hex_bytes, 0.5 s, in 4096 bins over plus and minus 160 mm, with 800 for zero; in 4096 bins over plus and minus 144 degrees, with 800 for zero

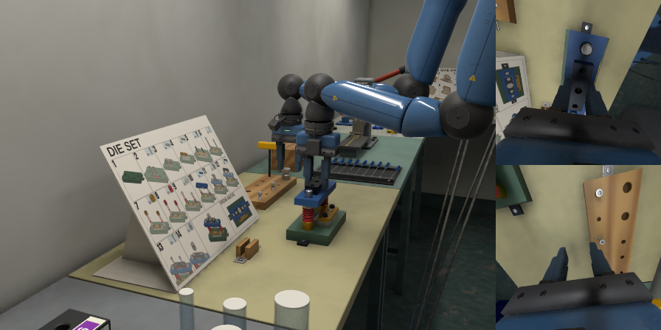R 119 348 1361, 0 100 0, -92 0 40, 42. L 164 332 1130, 0 100 0, 92 0 -40, 30. Base. Camera 450, 0 25 97, 100 0 0

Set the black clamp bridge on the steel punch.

7A098C850800800553B2C7FA84C6BA800800800907800800800
